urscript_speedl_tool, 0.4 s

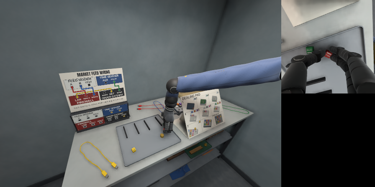R 190 568 509, -2 100 -3, 0 -3 -100, 11, tips 0 -19 176, 15 12 176, -15 17 178. Base. Camera 595, 0 46 89, 100 0 0

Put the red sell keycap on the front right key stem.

speedl(in_tool([-0.049, -0.103, -0.140, 0.01, 0.00, 0.11]), a=5)
rq_move(255)
set_thumb([0.000, 0.000, 0.000])
set_index([0.000, 0.000, 0.000])
set_middle([0.000, 0.000, 0.000])
set_base([0.000, 0.000, 0.000])
